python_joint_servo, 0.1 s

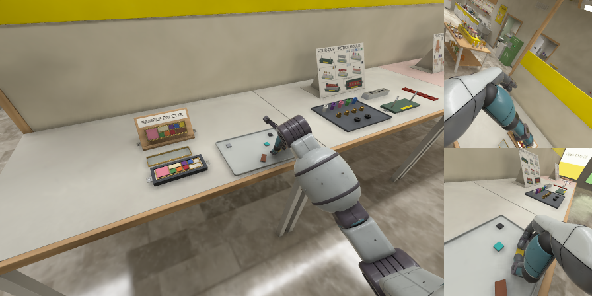R joints 38 34 3 109 5 -92 76, 712 -510 7, 31 12 -94, 35 -94 0, 6, tips 24 38 134, 27 74 136, 9 55 93. L joints 125 42 -56 135 48 -115 149, 620 100 580, 76 -48 -44, -53 -85 0, 119, tips 21 14 152, 30 -130 154, 6 -130 154. Torso joints 449. Head -23 40. Camera 210 -33 564, 70 -30 -65, -39 -92 0
right.servo_j([0.666, 0.587, 0.052, 1.907, 0.086, -1.611, 1.323])
right.gripper.move(0.006)
right.move_thumb(0.024, 0.038, 0.134)
right.move_index(0.027, 0.074, 0.136)
right.move_middle(0.009, 0.055, 0.093)
left.servo_j([2.181, 0.742, -0.978, 2.362, 0.841, -2.004, 2.597])
left.gripper.move(0.119)
left.move_thumb(0.021, 0.014, 0.152)
left.move_index(0.030, -0.130, 0.154)
left.move_middle(0.006, -0.130, 0.154)
torso.move(0.449)
head.move(-0.397, 0.701)

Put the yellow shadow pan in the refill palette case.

right.servo_j([0.668, 0.588, 0.052, 1.909, 0.087, -1.615, 1.322])
right.gripper.move(0.000)
right.move_thumb(0.025, 0.043, 0.131)
right.move_index(0.028, 0.070, 0.133)
right.move_middle(0.009, 0.054, 0.089)
left.move_thumb(0.021, 0.013, 0.152)
